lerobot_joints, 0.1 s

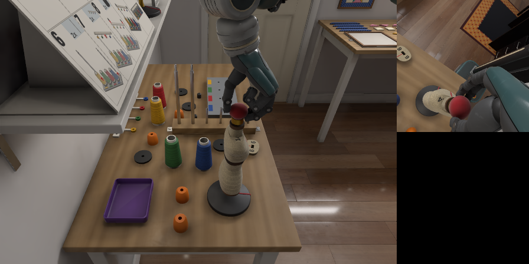R joints 118 59 -117 101 -68 101 30, 465 -296 297, 32 4 -95, -94 -14 -32, 30, tips 15 23 124, 24 69 125, 6 68 125, -10 42 57, -22 42 51. Torso joints 738. Base. Camera 475 139 591, 13 -76 -63, -99 -16 -1
{"j1.pos": 118.1, "j2.pos": 59.3, "j3.pos": -117.1, "j4.pos": 100.6, "j5.pos": -68.3, "j6.pos": 101.3, "j7.pos": 29.8, "grip.pos": 31, "thumb_x.pos": 15.2, "thumb_y.pos": 23.4, "thumb_z.pos": 124.2, "index_x.pos": 23.5, "index_y.pos": 68.7, "index_z.pos": 125.4, "middle_x.pos": 6.3, "middle_y.pos": 68.1, "middle_z.pos": 124.7, "ring_x.pos": -9.7, "ring_y.pos": 41.7, "ring_z.pos": 56.7, "little_x.pos": -22.0, "little_y.pos": 42.0, "little_z.pos": 51.1, "t1.pos": 738.0, "forward.pos": 0.0, "left.pos": 0.0, "turn_left.pos": 0.0}

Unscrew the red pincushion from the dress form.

{"j1.pos": 117.7, "j2.pos": 60.0, "j3.pos": -115.6, "j4.pos": 104.7, "j5.pos": -76.7, "j6.pos": 104.5, "j7.pos": 3.6, "grip.pos": 16, "thumb_x.pos": 15.9, "thumb_y.pos": 38.3, "thumb_z.pos": 120.9, "index_x.pos": 22.7, "index_y.pos": 61.7, "index_z.pos": 123.3, "middle_x.pos": 6.1, "middle_y.pos": 61.5, "middle_z.pos": 122.1, "ring_x.pos": -9.8, "ring_y.pos": 41.7, "ring_z.pos": 56.7, "little_x.pos": -21.7, "little_y.pos": 42.2, "little_z.pos": 50.5, "t1.pos": 737.9, "forward.pos": -0.2, "left.pos": -0.1, "turn_left.pos": 0.0}
